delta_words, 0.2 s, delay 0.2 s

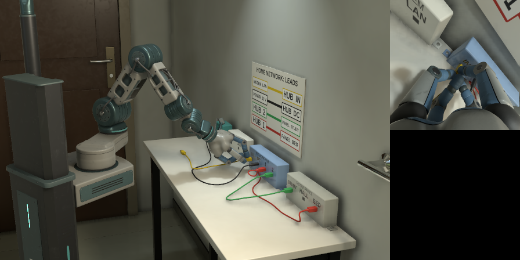R 177 618 1744, 73 65 23, 30 0 -95, 1, tips 0 -10 156, 22 0 158, 0 10 156, 12 0 137. Base. Camera 666, 0 28 96, 100 0 0

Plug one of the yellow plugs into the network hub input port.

R right 18 up 2 away 6 tipaway 0 close 1t500513492i500500500m500487493r500500500 B500500500
